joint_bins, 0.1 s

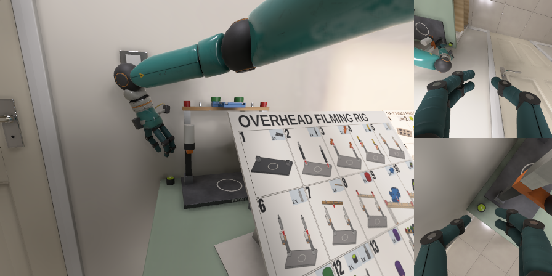R joints 100 50 -84 62 -101 93 29, 622 -318 135, 2 -38 -92, -100 -9 2, 42, tips 0 -30 145, 12 29 146, -12 29 146. L joints 149 -11 96 48 103 109 64, 576 -2 533, 38 -18 -91, 42 91 0, 28, tips 0 23 145, 12 -22 147, -12 -22 147. Torso joints 449. Base. Head -46 11. Camera 170 -67 268, 69 -71 -18, -72 -70 0

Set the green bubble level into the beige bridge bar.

123 124 125 123 123 122 125 86 128 128 128 128 128 128 128 128 128 128 128 128 128 128 128 128 56 128 128 128 128 128 128 128 128 128 128 128 128 128 128 128
